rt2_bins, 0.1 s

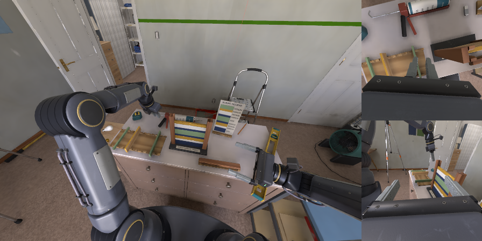R 338 -142 311, 29 95 -7, 94 -28 18, 110. L 574 275 260, 33 -11 -94, -32 -95 0, 19. Base. Camera 53 17 740, 72 15 -68, 20 -98 0

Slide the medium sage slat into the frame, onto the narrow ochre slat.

0 128 128 128 128 128 128 0 128 133 107 128 129 138 211 128 128 128
